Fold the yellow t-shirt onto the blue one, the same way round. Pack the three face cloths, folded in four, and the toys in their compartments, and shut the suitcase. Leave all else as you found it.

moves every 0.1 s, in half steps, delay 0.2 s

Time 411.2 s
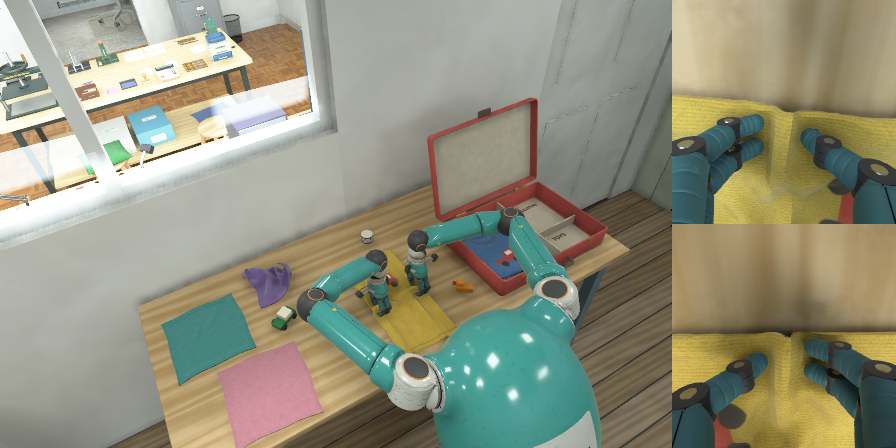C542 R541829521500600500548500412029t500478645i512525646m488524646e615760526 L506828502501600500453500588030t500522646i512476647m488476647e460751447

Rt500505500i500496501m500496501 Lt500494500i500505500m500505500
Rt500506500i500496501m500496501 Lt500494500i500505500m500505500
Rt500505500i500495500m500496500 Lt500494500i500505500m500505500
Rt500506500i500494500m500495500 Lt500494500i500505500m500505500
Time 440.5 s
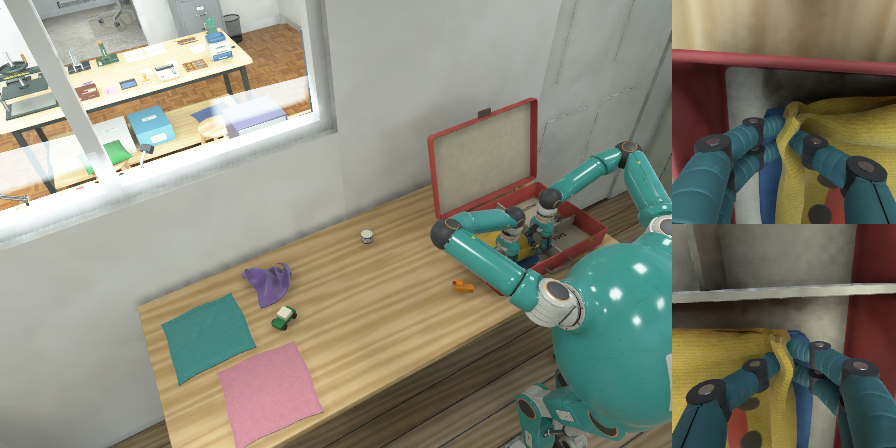C542 R654818549499600499547500412002t500490645i512510646m488509646e722738575 L619818531500600500453500588000t500511644i512494646m488494646e557739495

R509508491 L507510492
L506506494
R502502498 L502502498500500500500
hold
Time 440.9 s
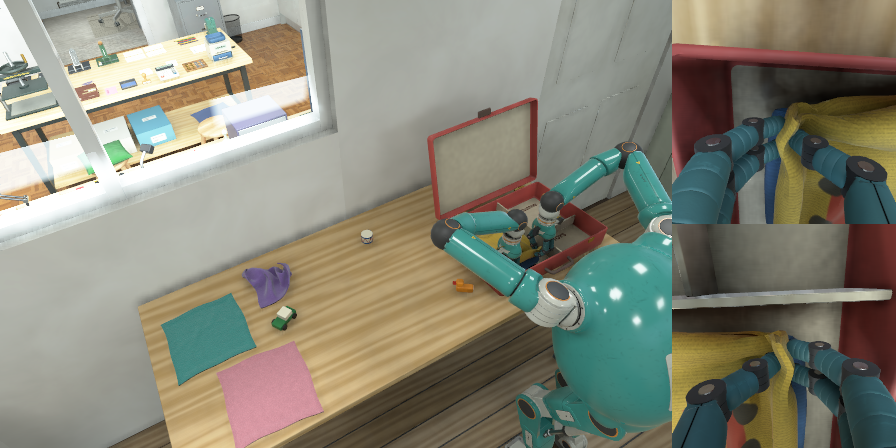C542 R656820548500600500547500412002t500490645i512510646m488509646e722739576 L621820529500600500453500588000t500511644i512494646m488494646e558739496

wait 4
Rt500525485i500480490m500481491 Lt500477487i500519490m500519490
R500500500t500511493i500493496m500493496 Lt500490495i500506496m500505496
Rt500493499i500507500m500508500 L500500500t500506500i500490500m500489500
R500498502t500486501i500512501m500513501 Lt500512501i500484500m500484500
R498498502t500485501i500513501m500513501 Lt500514502i500484500m500484500
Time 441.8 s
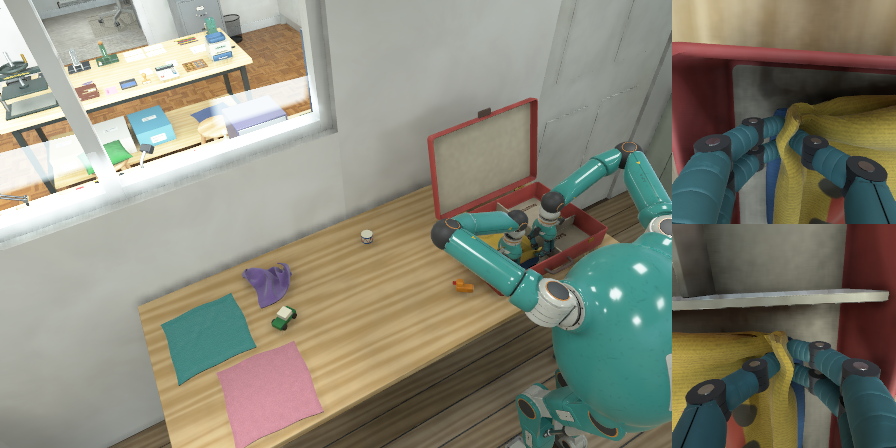C542 R657820547500600500547500412003t500490645i512510646m488510646e722739576 L621820529500600500453500588001t500511644i512493646m488494646e558739496

R498498502t500489501i500508500m500508501 L500498502t500512502i500490500m500490500
Rt500497500i500503500m500503500 Lt500509502i500497501m500497501
R500498502 L498498502502500500500
Rm500499500 Li500501500
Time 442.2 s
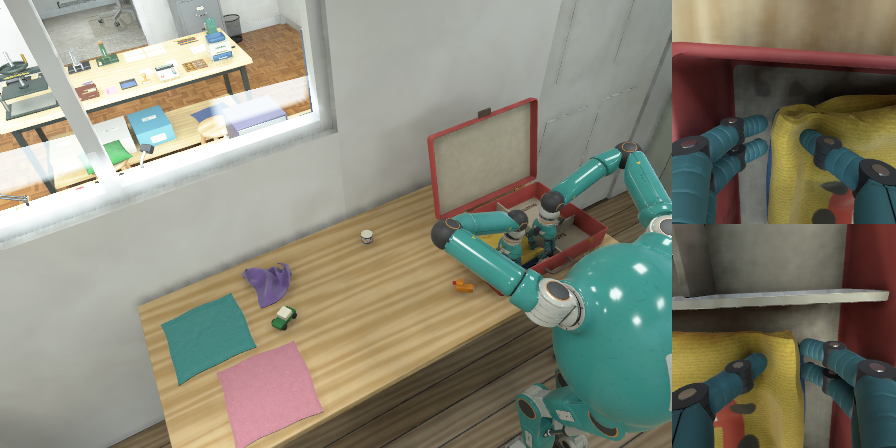C542 R656820547500600500547500412030t500476645i512522647m488523647e722739575 L621820529500600500453500588029t500524645i512477646m488477646e558739496

Rt500501500 L500500500t500501500m500501500
R498500500 Lt500499500
Lt500498500
Lt500498500
Lt500498500
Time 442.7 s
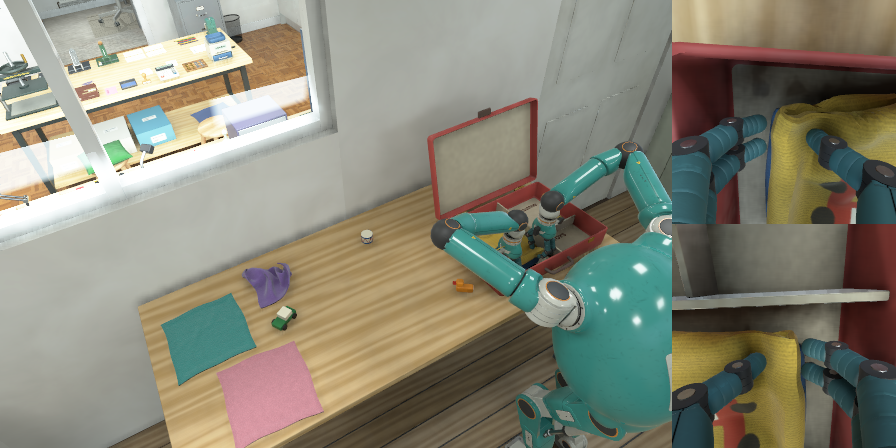C542 R656819548500600500547500412029t500476645i512523647m488522647e722739575 L621819529500600501453499588033t500528646i512477646m488477647e558739496

R500484500 L500484500t500498499
R500458502500500502500 L498458502t500498499
R500440502 L496440504498500500500
R498438504e511464489 L497436508t500499500e503462486
R495438508e507464488 L495438510
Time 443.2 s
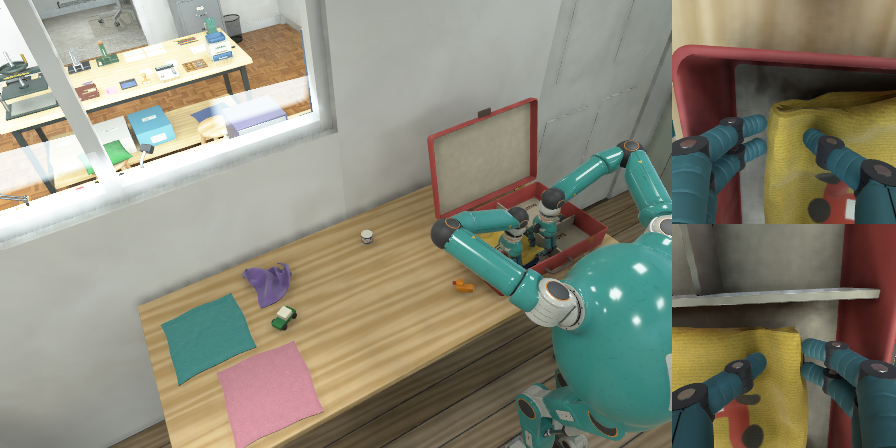C542 R656813548500600500547501412029t500476645i512523647m488522647e724735574 L621813529500600501453500588030t500524645i512477646m488477647e557735494

R493440512 L491440515
R491442517 L489442519
R489442523 L487442523
R486442527 L486442527
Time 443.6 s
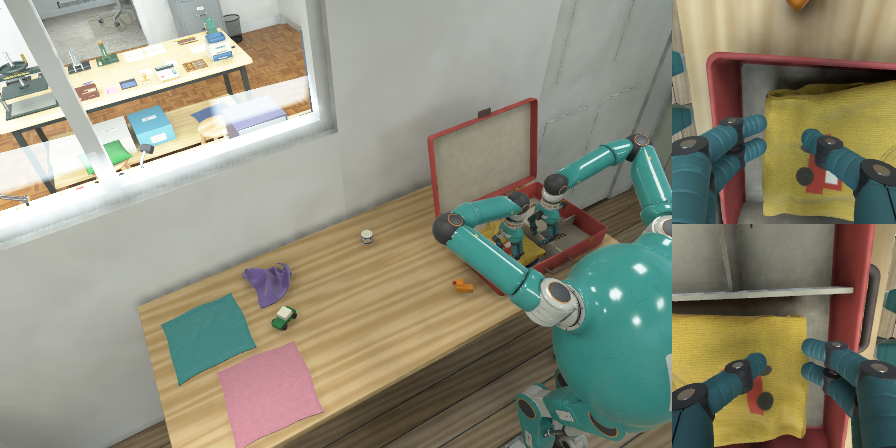C542 R655801550500600500547501412029t500476645i512523647m488522647e726729572 L619801531500600500453500588029t500524645i512477646m488477647e558730491

R482442529 L482444531
R480444533 L480446533
R480446537 L478446537
R484460531 L482460531
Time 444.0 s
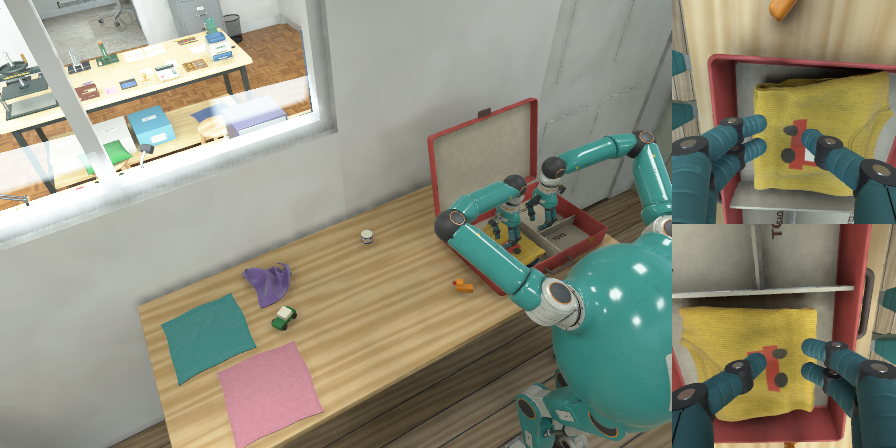C542 R652788556500600500547500412029t500476645i512523647m488522647e725725571 L616788537500600500453500588029t500524645i512477646m488477647e559726490

R491482515500500500500 L493482514
hold
hold
hold
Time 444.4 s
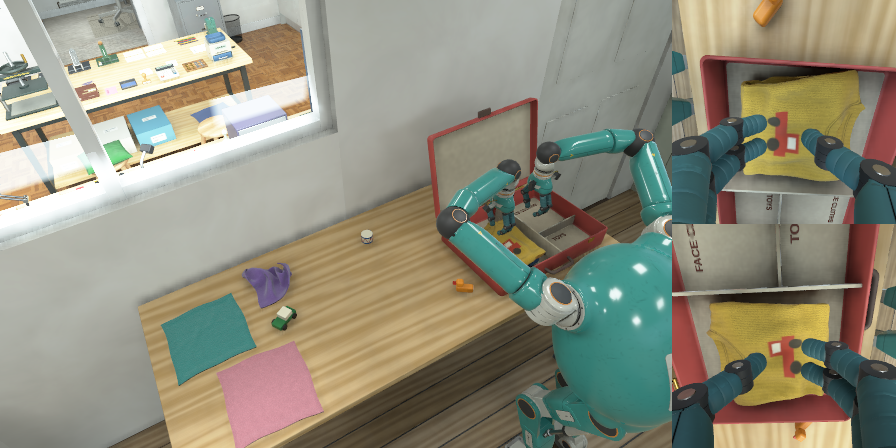C542 R648780562500600500547500412029t500476645i512523647m488522647e723723570 L613780543500600500453501588029t500524645i512477646m488477647e560724490

hold
B500502500
B500503500
B500504500
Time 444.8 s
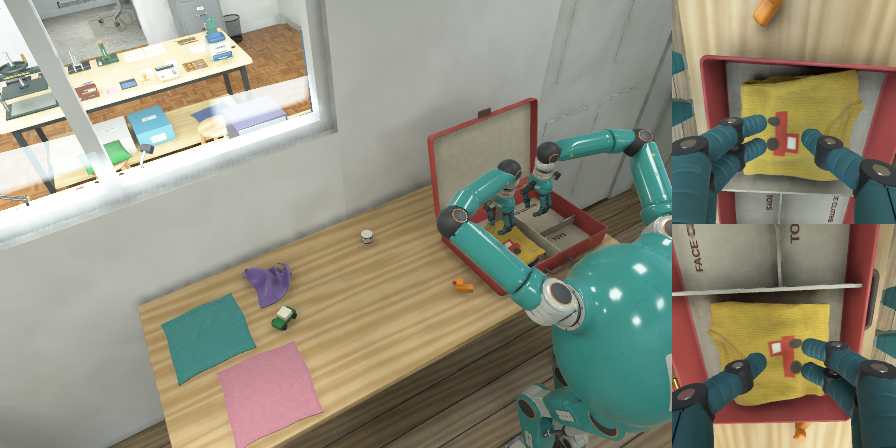C542 R648780562500600500547500412029t500476645i512523647m488522647e723723570 L613780543500600500453500588029t500524645i512477646m488477647e560723490

B500506500
B500508500
B500509500
B500510500
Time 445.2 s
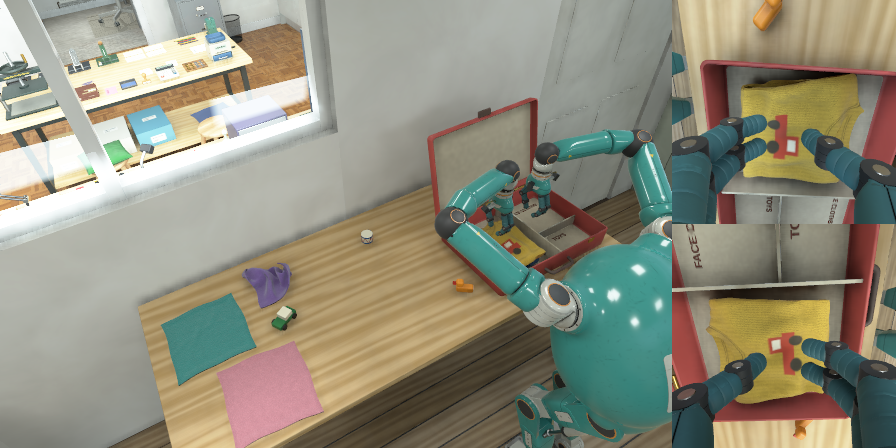C542 R647780561500600500547500412029t500476645i512523647m488522647e722723569 L611780542500600500453500588029t500524645i512477646m488477647e559723490

B500511500
B500513500
B500514500
B500516500
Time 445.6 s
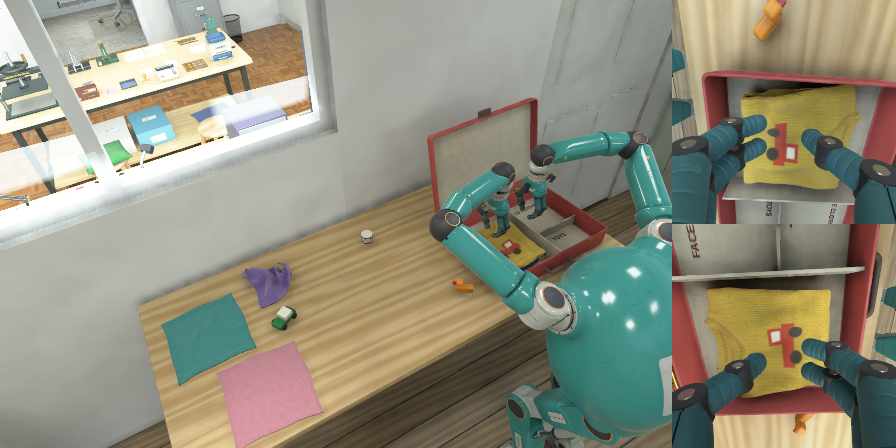C542 R642780558500600500547500412029t500476645i512523647m488522647e716723567 L606780539500600500453500588029t500524645i512477646m488477647e553723487

B500517500
B500518500
B500520500
B500521500
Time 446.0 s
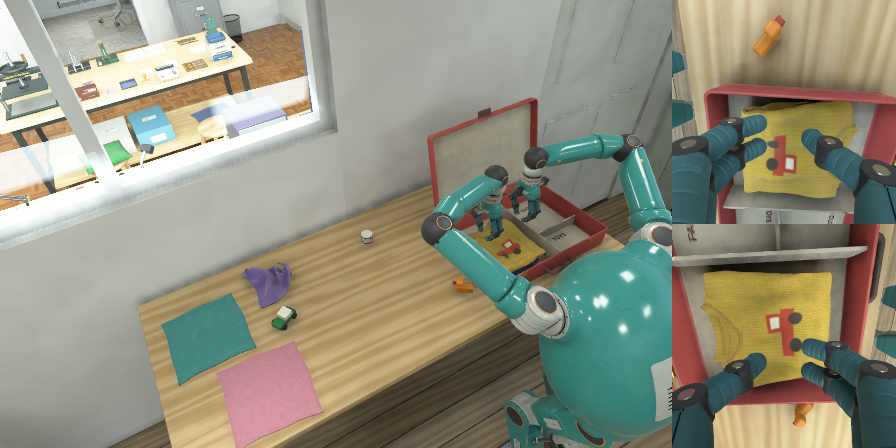C542 R636780555500600500547500412029t500476645i512523647m488522647e711723564 L600780536500600500453500588029t500524645i512477646m488477647e549723484

B500522500
B500523500
B500525500
B500526500
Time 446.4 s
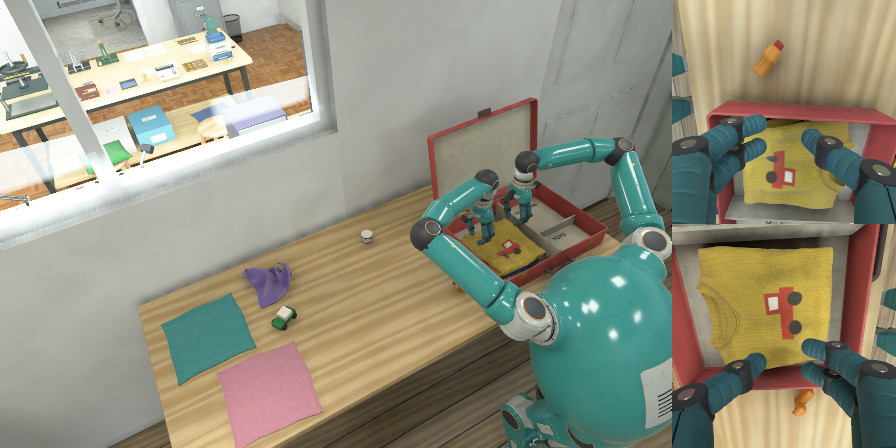C542 R627780551500600500547500412029t500476645i512523647m488522647e703723560 L592780532500600500453500588029t500524645i512477646m488477647e540723480

B500527500
B500528500
B500529500
B500530500
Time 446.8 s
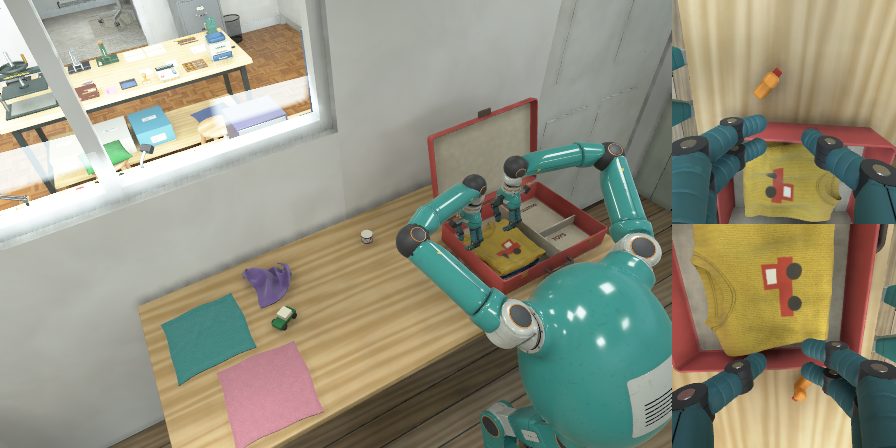C542 R617780545500600500547500412029t500476645i512523647m488522647e693723555 L581780527500600500453500588029t500524645i512477646m488477647e530723475

B500531500
B500532500
B500533500
B500533500
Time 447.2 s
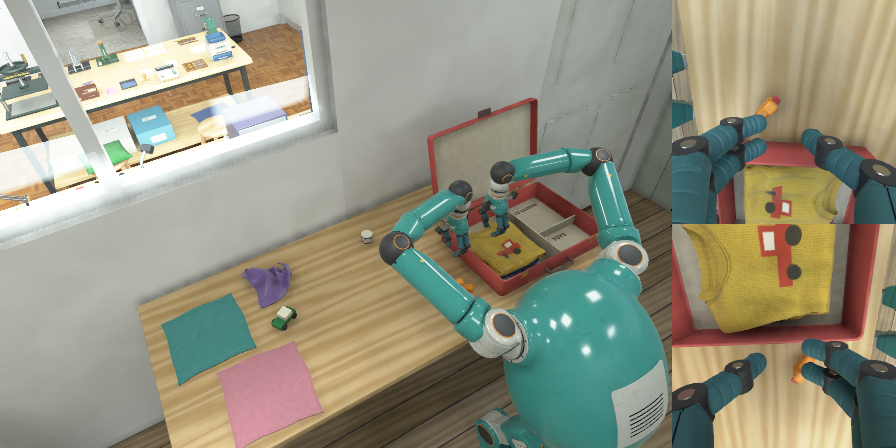C542 R605780539500600500547500412029t500476645i512523647m488522647e681723548 L569780520500600500453500588029t500524645i512477646m488477647e518723469

B499534500
L500500500 B499536500
B500536500
B500536500
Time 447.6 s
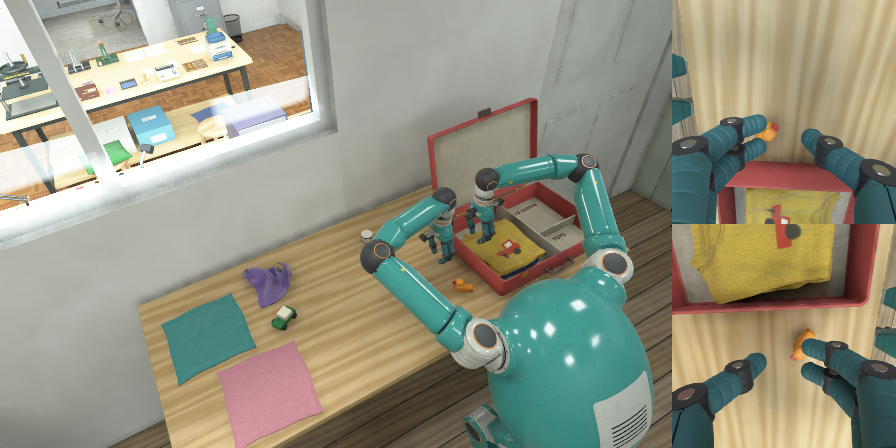C542 R590780531500600500547500412029t500476645i512523647m488522647e664723540 L554780512500600500453500588029t500524645i512477646m488477647e502723460

B500537500
B500538500
B500538500
B500539501
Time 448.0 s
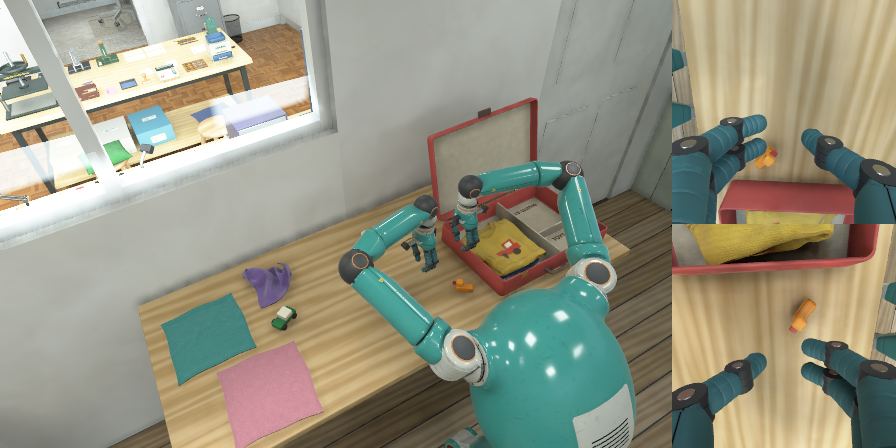C542 R577780524500600500547500412029t500476645i512523647m488522647e654723534 L541780506500600500453500588029t500524645i512477646m488477647e491723454

B500539501
R500500500 B500539500
B500540500
B500540500
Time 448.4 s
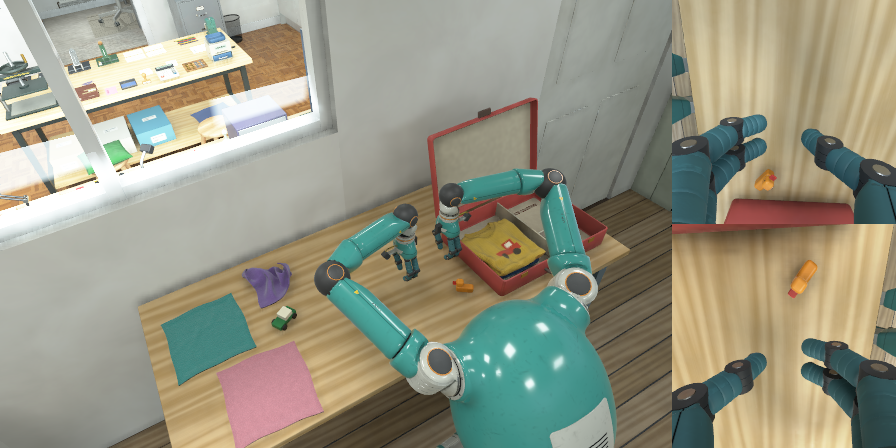C542 R561780516500600500547500412029t500476645i512523647m488522647e638723526 L526780498500600500453500588029t500524645i512477646m488477647e475723446

B500540500
B500541500
B500540500
B500540500
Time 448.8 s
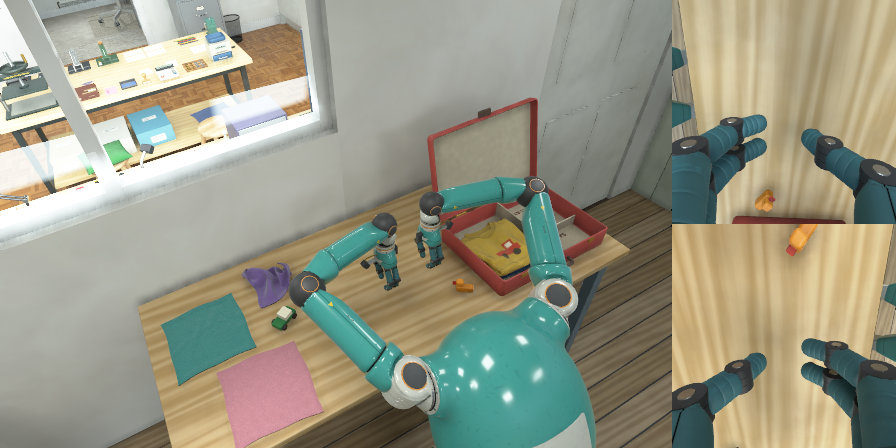C542 R546780508500600500547500412029t500476645i512523647m488522647e622723518 L510780489500600500453500588029t500524645i512477646m488477647e459723438

B500540500
B500541500
B500541500
B500540500
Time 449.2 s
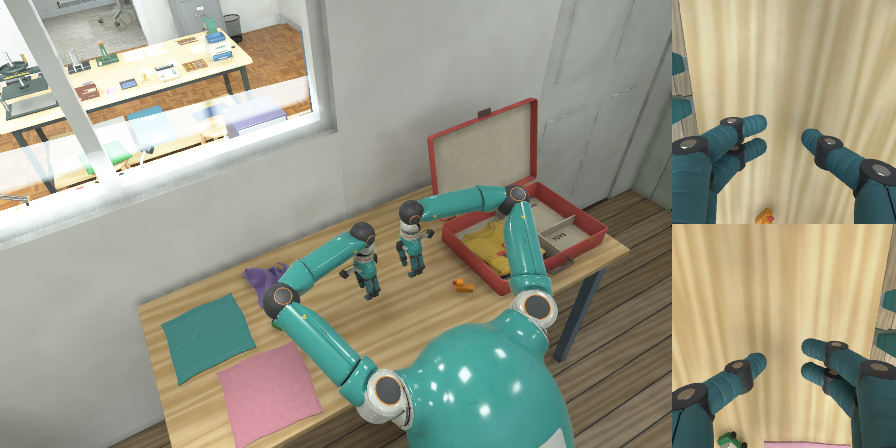C542 R528780499500600500547500412029t500476645i512523647m488522647e602723508 L492780480500600500453500588029t500524645i512477646m488477647e439723427

B500539500
B500539500
B500539500
B500539500
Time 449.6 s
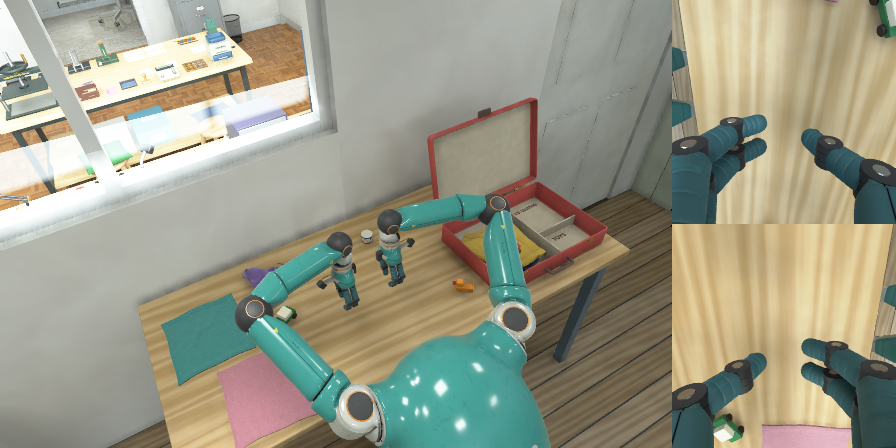C542 R514780492500600500547500412029t500476645i512523647m488522647e590723501 L478780473500600500453500588029t500524645i512477646m488477647e428723421

B500539500
B500538500
B500537500
B500536500
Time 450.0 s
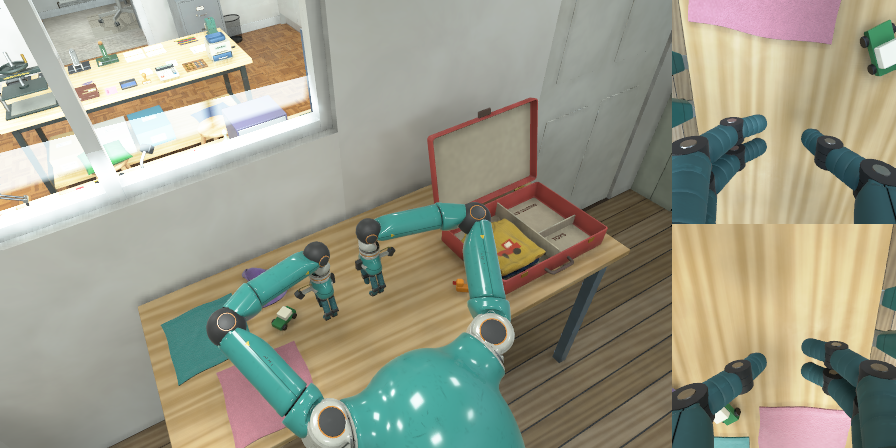C542 R498780484500600500547500412029t500476645i512523647m488522647e575723493 L463780465500600500453500588029t500524645i512477646m488477647e412723413

B500536500
B499536500
B499535500
B500533500
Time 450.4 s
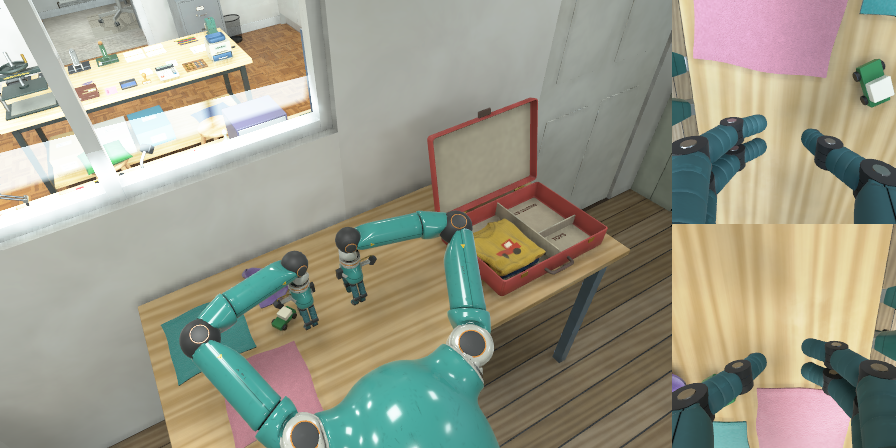C542 R484780476500600500547500412029t500476645i512523647m488522647e560723486 L448780458500600500453500588029t500524645i512477646m488477647e398723406

B500532500
B500532500
B500532500
B500531500
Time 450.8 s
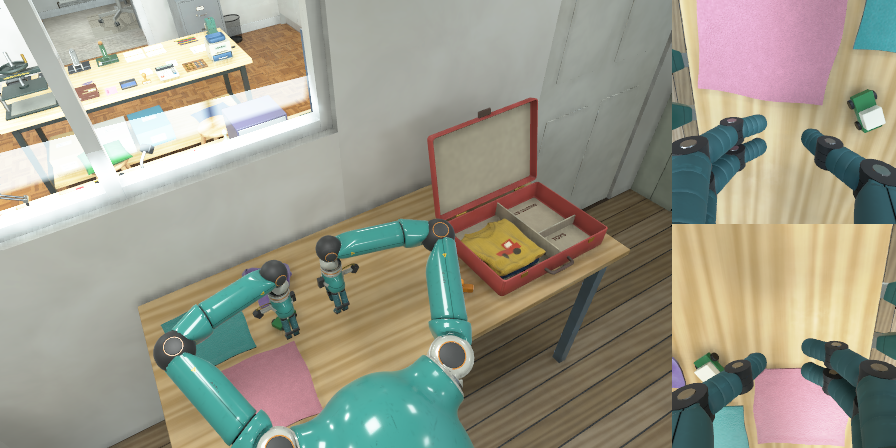C542 R471780469500600500547500412029t500476645i512523647m488522647e547723479 L435780451500600500453500588029t500524645i512477646m488477647e384723399

B500529500
B500528500
B500527500
B500526500
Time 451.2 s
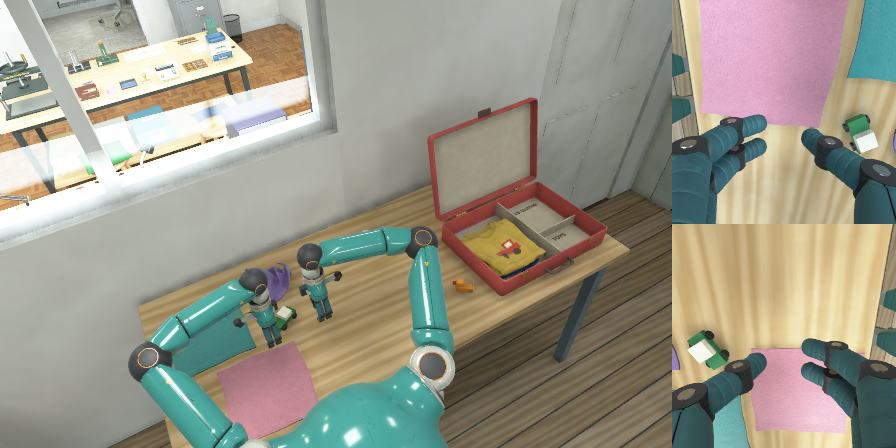C542 R458780462500600500547500412029t500476645i512523647m488522647e532723471 L422780444500600500453500588029t500524645i512477646m488477647e369723391

B500524500
B500523500
B500522500
B500521500
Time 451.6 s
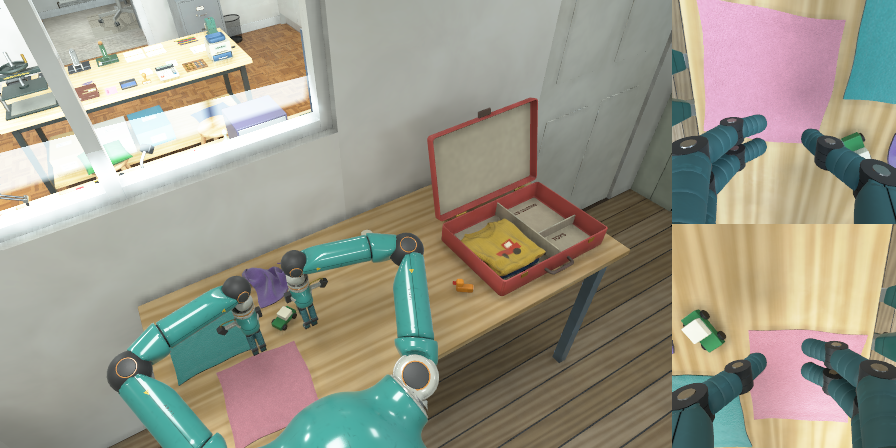C542 R449780458500600500547500412029t500476645i512523647m488522647e525723467 L413780439500600500453500588029t500524645i512477646m488477647e362723387

B500520500
B500519500
B500518500
B500516500
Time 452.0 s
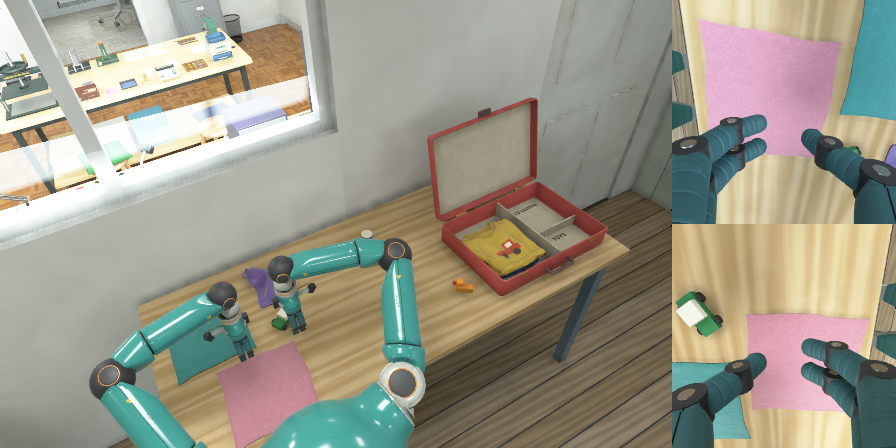C542 R441780453500600500547500412029t500476645i512523647m488522647e516723463 L405780435500600500453500588029t500524645i512477646m488477647e353723383

B500514500
B500513500
B500512500
B500510500
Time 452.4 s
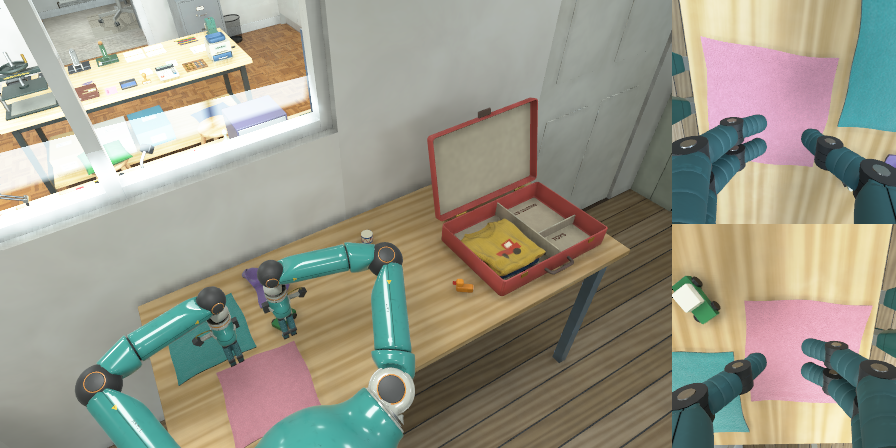C542 R434780450500600500547500412029t500476645i512523647m488522647e510723459 L399780432500600500453500588029t500524645i512477646m488477647e347723379

B500509500
B500508500
B500506500
B500504500
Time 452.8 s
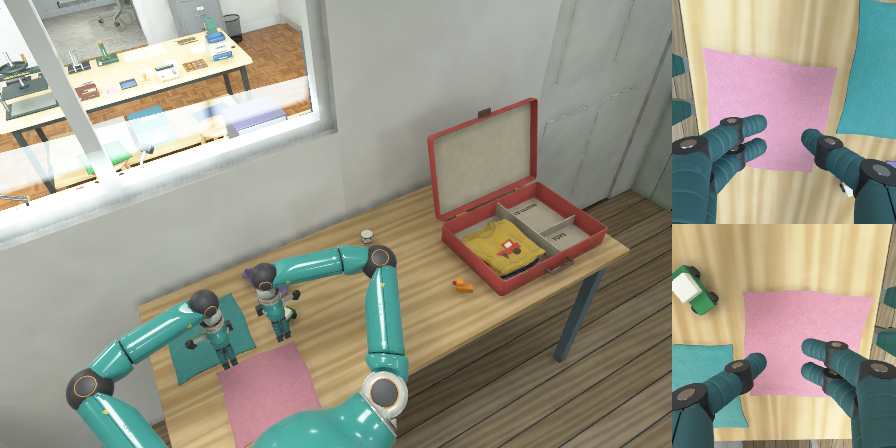C542 R431780448500600500547500412029t500476645i512523647m488522647e506723457 L395780430500600500453500588029t500524645i512477646m488477647e343723377

B500503500
hold
hold
hold
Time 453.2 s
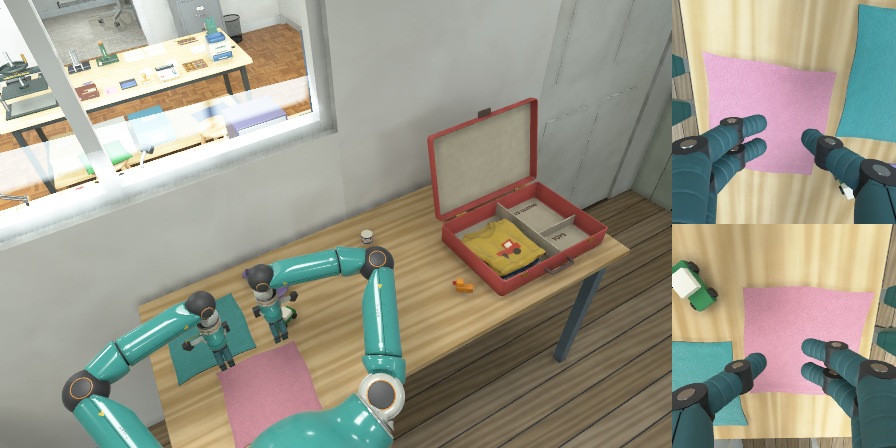C542 R429780447500600500547500412029t500476645i512523647m488522647e504723456 L393780429500600500453500588029t500524645i512477646m488477647e341723376

R508524495500502500500t500496500i500504500m500505500 L500524494500502500500t500504500i500496500m500496500
R513550491t500491500i500509500m500509500 L497550488t500509500i500491500m500491500
R515558491500502500500 L495558484500502500500
R515556491500504500500 L495556484500502500500
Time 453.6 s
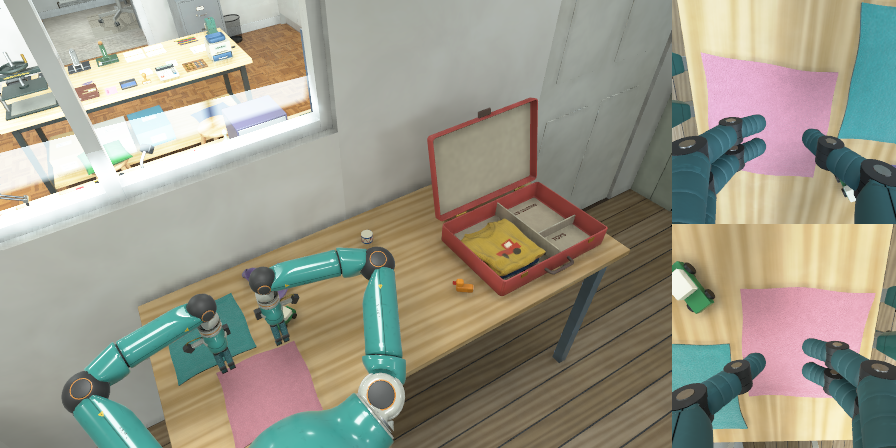C542 R431785446500600500546500411037t500472645i512527647m488526647e505725457 L393785427500600500454500589037t500528645i512474646m488474647e339726376

R517556489 L497556484500504500500
R517558491500502500500m500501500 L497556486
R515558491500504500500 L497556486500502500500
R515558491e506518506 L495558486500504500500
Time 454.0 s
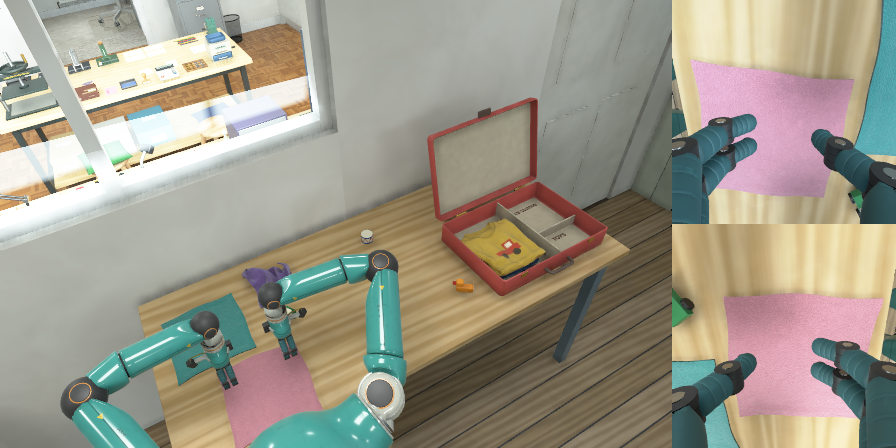C542 R434796444500600500545500410047t500467645i512532647m488531647e507729458 L392796424500600500456500590047t500533645i512469646m488469647e337730376

R517556491500502500500 L495556486e492518499
R517556489500504500500 L497556484500502500500
R515556489 L497556484500502500500
R515556491500502500500 L497556484500504500500
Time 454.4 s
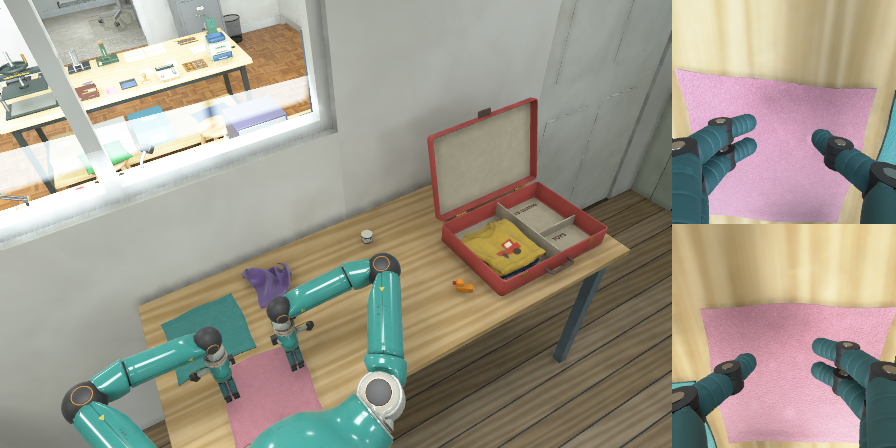C542 R438809442500600500542500409047t500467645i512532647m488531647e509734460 L391809421500600500458500591047t500533645i512469646m488469647e335735376

R517556491500502500500 L497556486
R515554491500504500500 L497552486500502500500
R510532493 L497532492500502500500
hold
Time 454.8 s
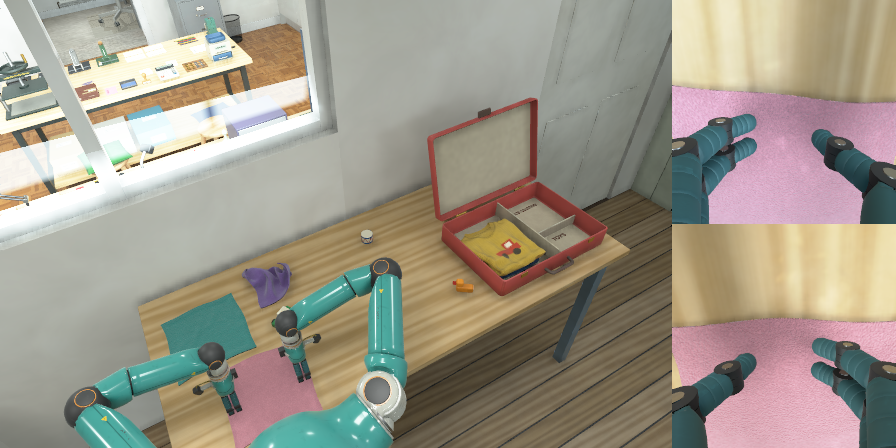C542 R442823440500600500540500408047t500467645i512532647m488531647e510742462 L391823418500600500460500592047t500533645i512469646m488469647e333743376

R500500500 L500500500
hold
L500502500
R500508500 L500508500
R500516502 L500516500
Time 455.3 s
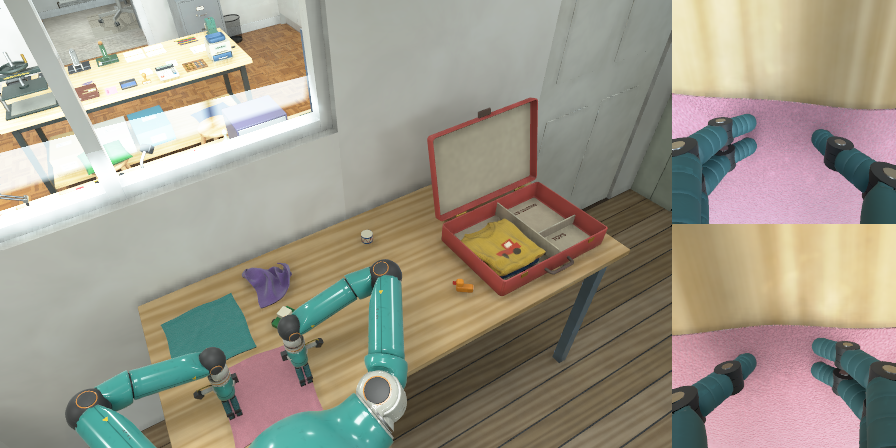C542 R442824439500600500539500408047t500467645i512532647m488531647e510742462 L391824417500600500460500592047t500533645i512469646m488469647e333744376

R500520502 L500518500
R500520500498500500500 L500518500
R500514500 L498514500
R498508500 L498510500
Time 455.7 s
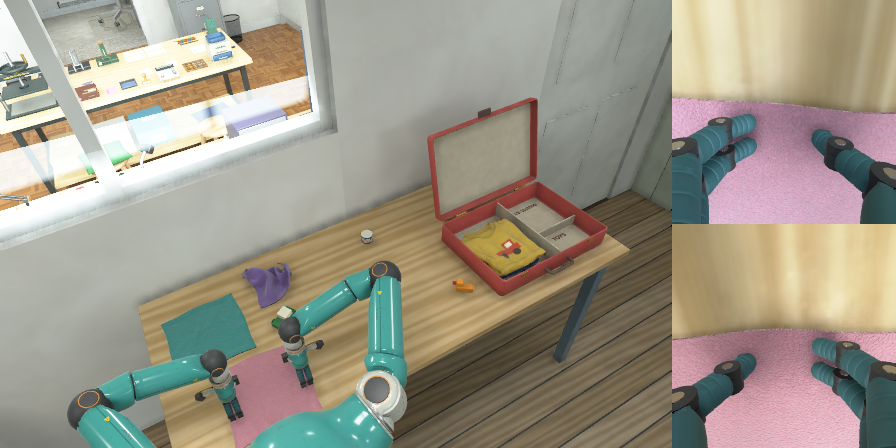C542 R442828440500600500539500408047t500467645i512532647m488531647e509744462 L391827417500600500460500592047t500533645i512469646m488469647e333746377

R498506500 L498508500500500500500
Rm500501500 L498506500
Lm500499500
L498504500i500499501
hold
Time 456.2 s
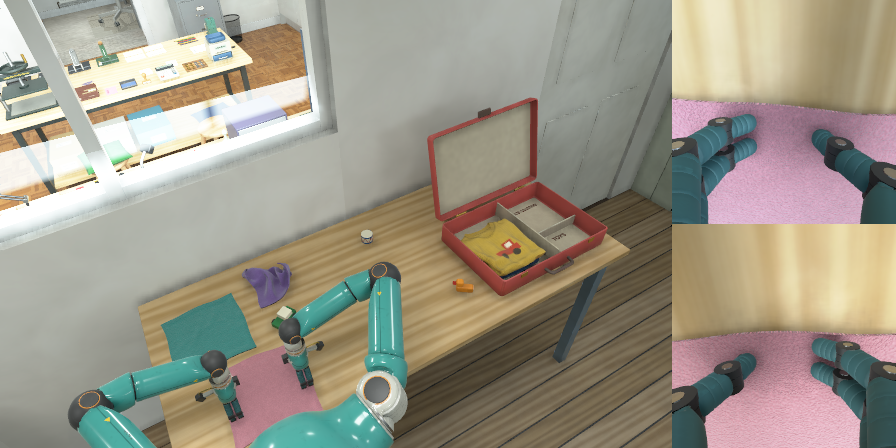C542 R442829439500600499540499408047t500467645i512532646m488531646e509745462 L391828417500600500460500592047t500533645i512469646m488469646e333746377

Lm500499501
Rt500499501m500502501
hold
Lt500501501
hold
Rt500505500i500496500m500497500 Lt500496500i500504500m500504500
Rt500506500i500495500m500495500 Lt500495500i500505500m500505500
Lt500494500
Rt500506499i500495500m500495500 L498506500t500494500i500505500m500505500
Rt500506499i500495500m500495500 Lt500494500i500505500m500505500
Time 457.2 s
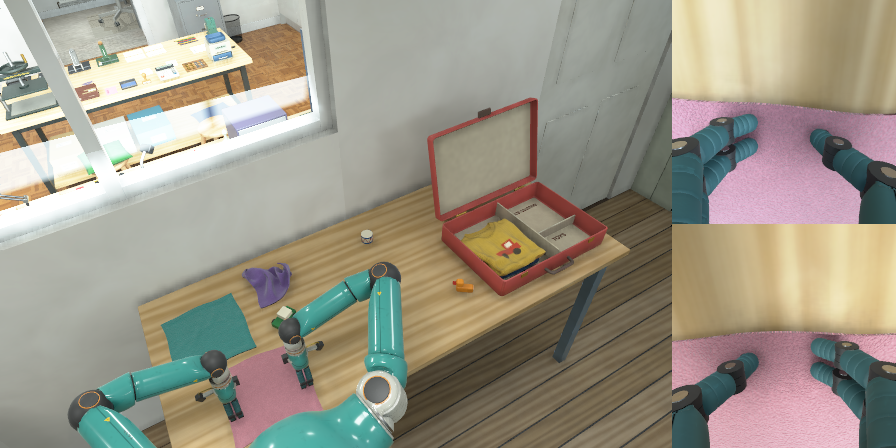C542 R442829439500600499539499408043t500470646i512530646m488530646e509745462 L391828417500600500460500592043t500530646i512470647m488470647e333746377

Rt500506500m500495500 L498504500t500494500i500505500m500505500
Rt500505500i500496500m500495500 Lt500494500i500505500m500505500
Rt500505500i500496500m500495500 Lt500494500i500505500m500505500
Rt500505500i500496500 L498506500t500494499i500505500m500505500
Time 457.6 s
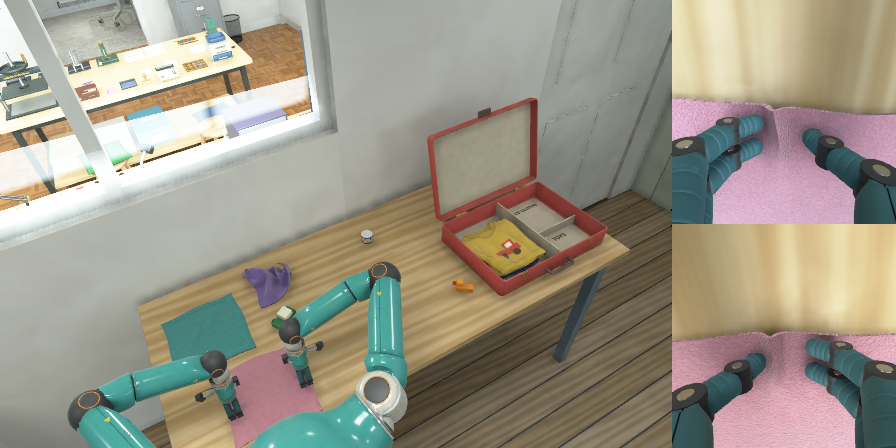C542 R442829439500600499539499408032t500477645i512526646m488525646e509745463 L391828417500600500460500592032t500524646i512475646m488475646e333746377

Rt500505500i500496500m500496500 Lt500494499i500505500m500504500
R502506502t500505500i500496500m500496500 Lt500495500i500504500m500504500
Rt500505500i500496500m500496500 Lt500496500i500504500m500504500
Rt500505500i500496500m500496500 Lt500496500i500504500m500504500
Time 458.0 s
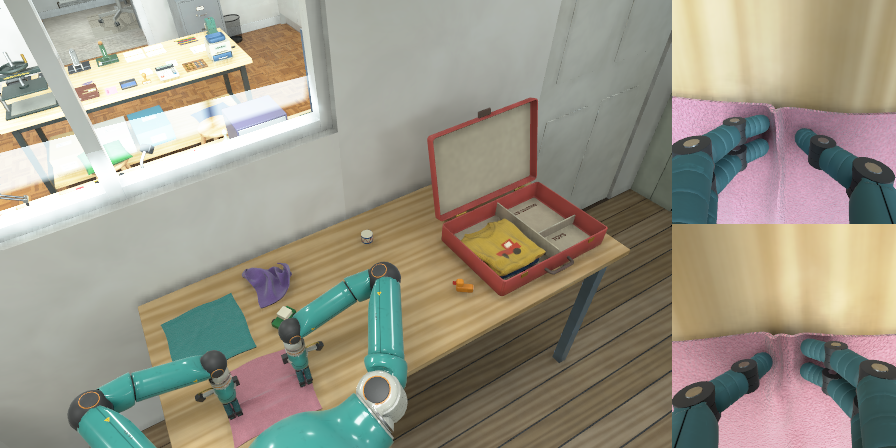C542 R442829439500600499539499408022t500482645i512522646m488521646e509745463 L391828417500600500460500592020t500517645i512480646m488480646e333746377

Rt500505500m500496500 Lt500495500i500504500m500504500
Rt500505500i500496500m500496500 Lt500495500i500505500m500504500
Rt500505500m500496501 Lt500494499m500504500
Rt500505500i500497501m500496501 Lt500499499i500505500m500505500
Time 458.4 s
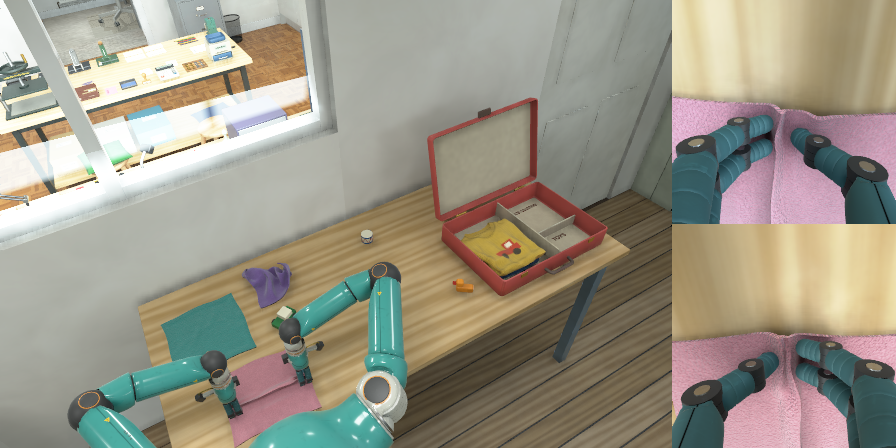C542 R442829440500600499539500408013t500488645i512518646m488517646e509745462 L391828417500600500460500592014t500514646i512483647m488483646e333746377

Rt500505500i500496501m500495500 Li500505500m500505500
Rt500506500m500494500 L498504500i500506500m500505500
R500506500t500501499i500494499m500494499 Li500506500m500505500
R500506500500500498500i500494499m500496499 L498506502i500506500m500506500
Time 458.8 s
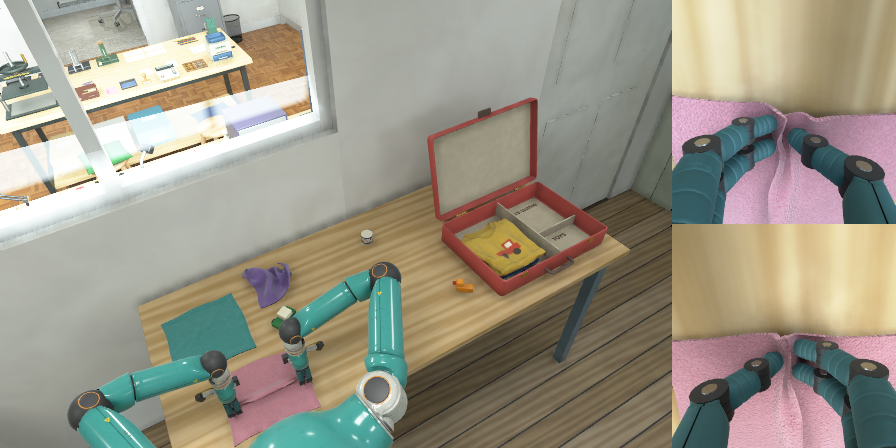C542 R442829440499600499539500408007t500491646i512515647m488514647e509745462 L391828417500600500460500592009t500512645i512486647m488486647e333746377

Ri500494499m500498499 Li500507499m500506499
Ri500494499 Li500507499m500506499
R500504502 Li500507499m500506499
Rt500507497i500495498m500495498 L498504500i500507499m500506500
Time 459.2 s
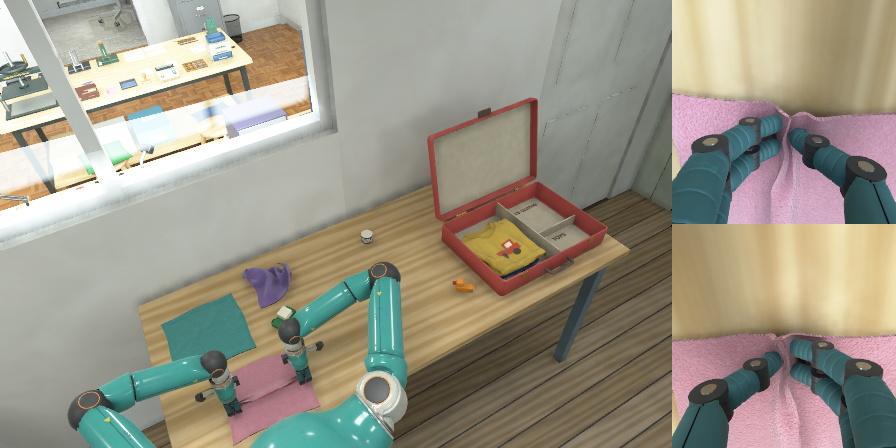C542 R442828439500600499540499408005t500490646i512512647m488512647e509745463 L391828417500600500460500592005t500513645i512491647m488491647e333746377

R500506502t500518491i500487494m500486494 Lt500499500i500501499m500506500
Rt500528484i500479490m500478490 Lt500499500m500507499
Rt500530481i500477488m500477488 Lt500493497i500508497m500506497
L498506502500500500500t500481491i500517493m500514492
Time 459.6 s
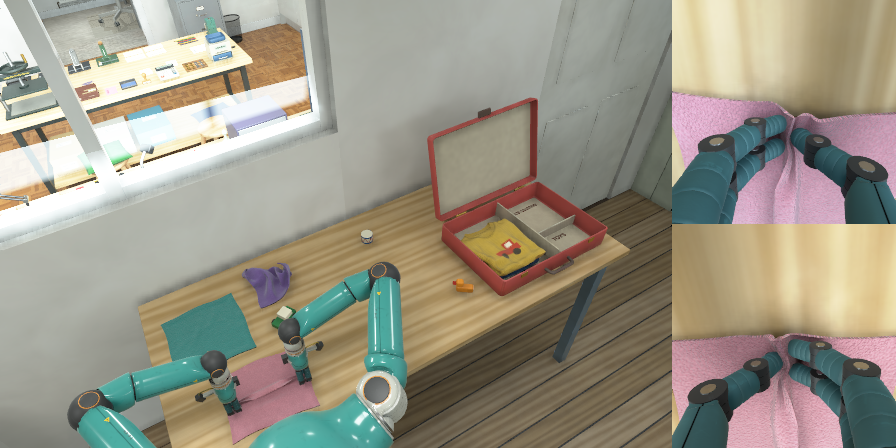C542 R442829439500600500540500408003t500491645i512510646m488511646e509745463 L391827417500600500460500592003t500514646i512494647m488494648e333746377

Lt500472484i500524487m500522487
R502506502m500478489 Lt500470483i500525486m500523486
Li500524486
hold
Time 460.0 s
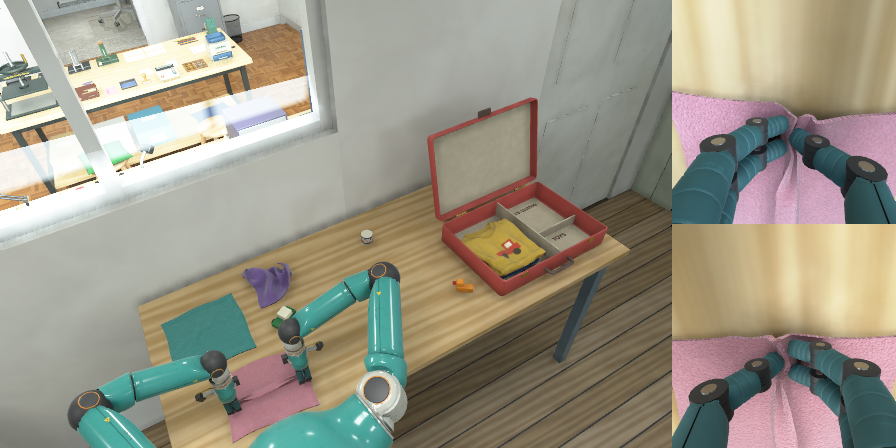C542 R442829439500600500539500408001t500492645i512510646m488511646e509745463 L391828417500600500460500592000t500513645i512496647m488496647e333746377

L498506500
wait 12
R502508502
hold
hold
R500488506 L494490504
R499468510 L491474509
R497458514 L489464513
R495460514 L491464515
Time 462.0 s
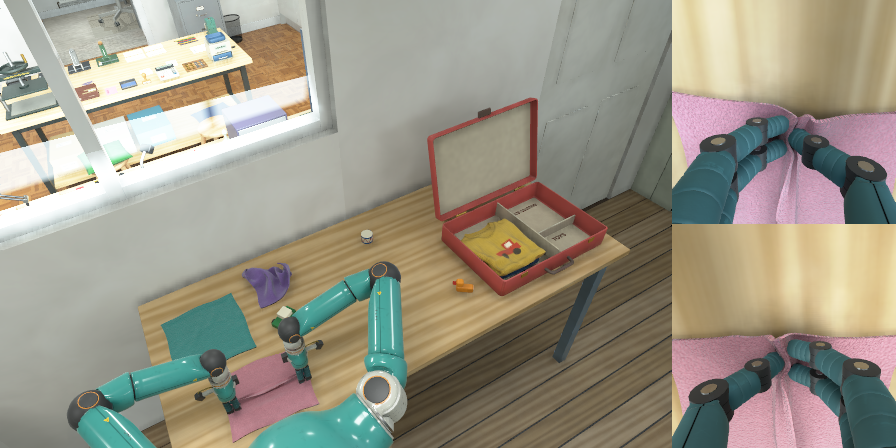C542 R441827440500600499539499408001t500492645i512510646m488511646e509745462 L390826418500600500460500592000t500512645i512496647m488496647e333746376

R493462516 L491466517
R493462518 L489466519
R493464520 L489466521
R493464522 L489466521
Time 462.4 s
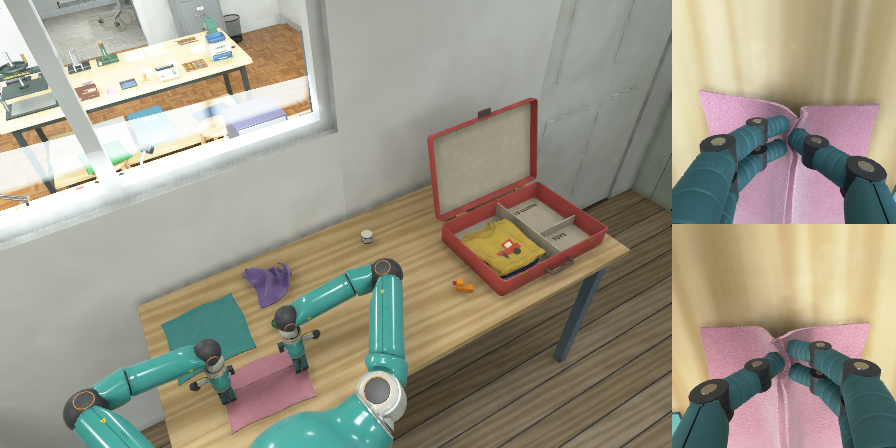C542 R440817444500600499540499408001t500492645i512510646m488511646e511740461 L388817422500600500461500592000t500512645i512496647m488496647e333742375

R492464525 L487466523
R492466525e498478494 L487468523
R490466527e496478494 L488468527
R490466529e494486496 L486468529
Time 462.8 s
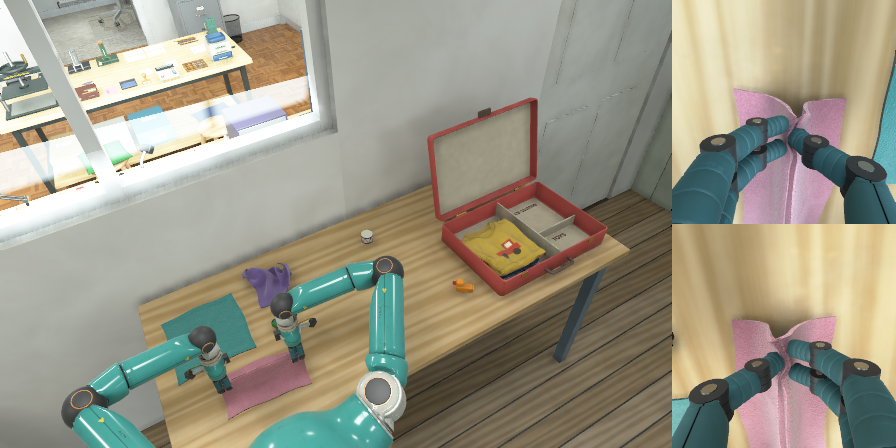C542 R438810449500600499539499408001t500492645i512510646m488511646e511738461 L386810426500600500461500592000t500512645i512496647m488496647e333739375

R488468531e494492498 L486468529
R486470533 L486470531
R488472533 L484470533
R486472535 L484468535
